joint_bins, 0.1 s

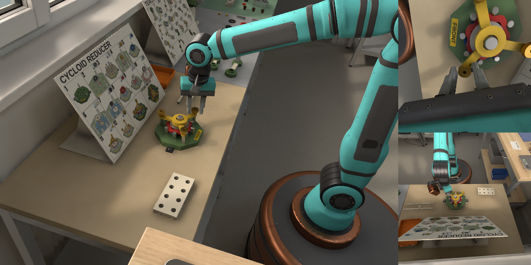R joints 4 0 117 0 64 68, 616 -35 806, 0 0 -100, 95 32 0, 32. Camera 461 851 1465, 11 -76 -64, -97 -23 10

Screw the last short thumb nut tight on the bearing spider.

128 128 128 128 128 85 74
